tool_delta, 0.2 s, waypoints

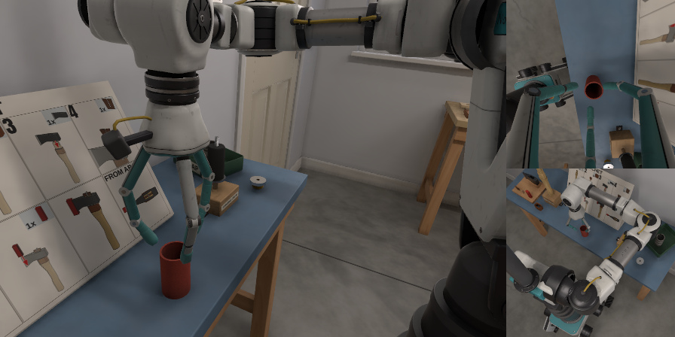R -86 292 359, 0 100 0, -48 0 88, 58, tips 0 -36 200, 30 18 200, -30 17 199. Camera 392, 3 43 90, 100 -8 0

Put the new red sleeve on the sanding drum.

R503506510500500500501i500500500m500500500
